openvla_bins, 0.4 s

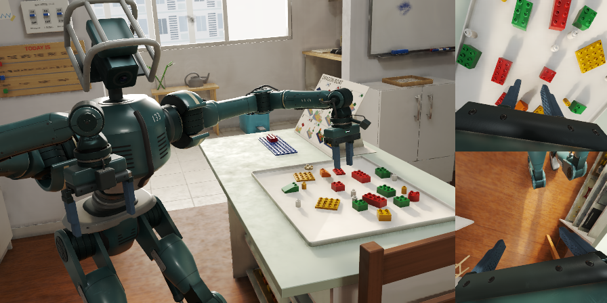R -249 136 859, 7 95 31, 72 -26 65, 110. L 372 38 1364, 11 97 22, -88 20 -43, 41. Base. Camera 558, -7 -95 -31

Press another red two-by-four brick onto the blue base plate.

128 128 128 128 128 128 255 155 160 53 125 118 123 94 128 128 128
